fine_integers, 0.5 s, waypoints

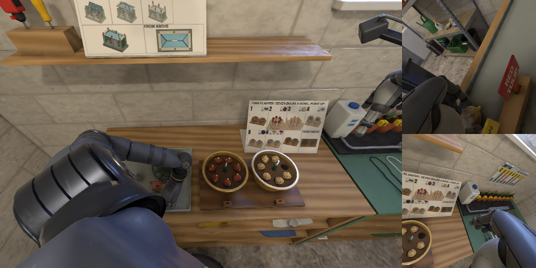R 553 -27 538, 0 0 -100, 100 0 0, 96, tips 15 -12 123, 21 106 124, 4 106 125, -13 107 122, -28 104 102. L 218 351 29, 0 -1 -100, 99 14 0, 19, tips 15 -23 124, 15 -71 126, 6 -43 75, -10 -40 66, -21 -39 59. Base. Head 43 47. Camera 108 55 775, 49 46 -74, 68 -73 0
55335,-2703,53850,-22213,-22215,10,9600,1496,-1196,12309,2111,10564,12424,395,10617,12530,-1254,10668,12163,-2815,10435,10223,21804,35128,2876,20616,23651,-151,1923,1526,-2280,12431,1539,-7066,12560,612,-4340,7462,-959,-4026,6574,-2126,-3906,5915,0,0,0,7529,8255

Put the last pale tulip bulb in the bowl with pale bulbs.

55331,-2726,53855,-22214,-22215,6,9600,1493,-1193,12310,2112,10562,12425,393,10616,12531,-1256,10666,12164,-2816,10434,10224,21797,35128,2889,20615,23652,-151,93,1606,-3462,12187,1624,-5862,12316,613,-4340,7213,-959,-4026,6274,-2078,-3906,5606,0,14,0,7527,8255
